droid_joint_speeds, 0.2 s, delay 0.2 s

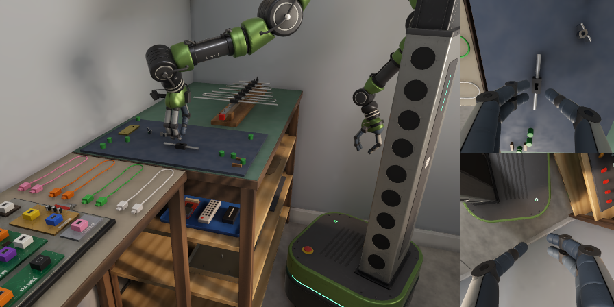R joints 0 -22 57 0 -69 0, 103 -220 624, 12 0 -99, 99 0 12, 30, tips 0 -24 146, 12 23 147, -12 23 147. L joints 54 26 51 32 -101 55, 413 578 859, 0 0 -100, 33 -95 0, 24, tips 0 21 145, 12 -20 146, -12 -20 147. Torso joints 775. Base. Camera -360 1245 1260, 59 -69 -42, -76 -65 0

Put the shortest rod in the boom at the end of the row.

[0.00, 0.00, 0.00, 0.00, 0.00, 0.00, 0.76, 0.000, 0.000, 0.000, 0.000, 0.000, 0.000, 0.000, 0.000, 0.000, 0.01, 0.12, -0.38, 0.01, 0.22, -0.13, 0.81, 0.000, 0.000, 0.000, 0.000, 0.000, 0.000, 0.000, 0.000, 0.000, 0.000, 0.000, 0.000, 0.00]
